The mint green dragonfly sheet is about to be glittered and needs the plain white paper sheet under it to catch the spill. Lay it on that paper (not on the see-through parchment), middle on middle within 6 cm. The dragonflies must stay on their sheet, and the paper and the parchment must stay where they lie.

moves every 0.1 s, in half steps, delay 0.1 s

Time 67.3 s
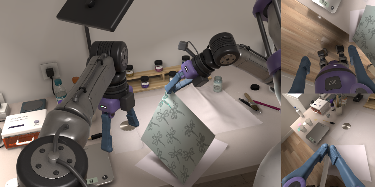C529 R512622470432567529567543560001e614628475 L477620413500600500555500583100e461578335

R521544570
R522548568500496500500
R522554566500496500500
R520558562500496500500e566406480
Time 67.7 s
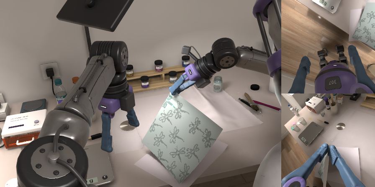C529 R517633486431567526565543562001e631620471 L477620413500600500555500583100e461578335

R517564557502496500500
R513566557502496500500
R508570554500496500500
R504572551500496500500
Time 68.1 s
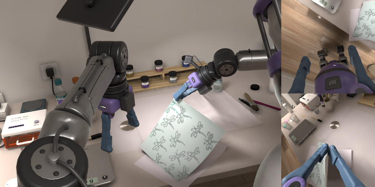C529 R520647498430567524563542565001e637607469 L477620412500600500555500583100e461578335

R503574547500496500500
R499570542498496500500
R498568538496496497500
R497568532497494495500
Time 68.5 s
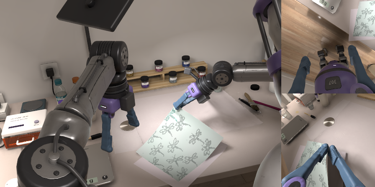C529 R520665509430568520561543567001e634622469 L477620413500600500555500583100e461578335

R496566528497494493500
R494566523495494493500
R493562521495494495500
R493558519497494495500
